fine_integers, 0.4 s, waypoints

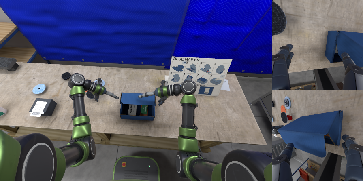R 478 -68 1106, 6 50 -86, 3 -86 -50, 126, tips 0 -75 145, 12 73 147, -12 74 147. L 508 223 1046, 7 -24 -97, -3 -97 24, 126, tips 0 75 145, 12 -74 146, -12 -74 147. Base. Head 3 57. Camera 103 4 1792, 54 3 -84, 5 -100 0
47809,-6792,110633,-26132,-113,-895,12610,0,-7537,14514,1151,7329,14710,-1152,7409,14651,50777,22332,104565,28952,-275,1107,12610,0,7496,14537,1151,-7384,14634,-1152,-7380,14655,0,0,0,499,9998

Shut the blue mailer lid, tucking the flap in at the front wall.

48158,-3770,109633,-26251,5,-1060,12610,0,-7673,14502,1152,7366,14696,-1152,7305,14707,48904,19736,104065,28951,-422,430,12610,0,7402,14539,1151,-7418,14621,-1152,-7376,14633,-12,34,1,504,9998
